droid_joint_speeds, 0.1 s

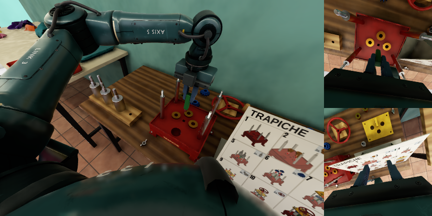R joints 142 80 -109 128 -76 105 -113, 333 -343 344, 23 -9 -97, -34 -94 0, 50. L joints 103 22 -93 97 -78 91 -120, 433 41 248, 0 1 -100, -26 -97 -1, 16. Torso joints 326. Base. Head 20 47. Camera 104 27 533, 64 23 -74, 33 -94 0

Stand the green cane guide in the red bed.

[0.00, 0.00, 0.00, 0.00, 0.00, 0.00, 0.00, 0.54, -0.21, 0.00, -0.14, 0.06, -0.23, -0.20, 0.04, 1.00, 0.000, 0.000, 0.000, 0.00, 0.00, 0.00]
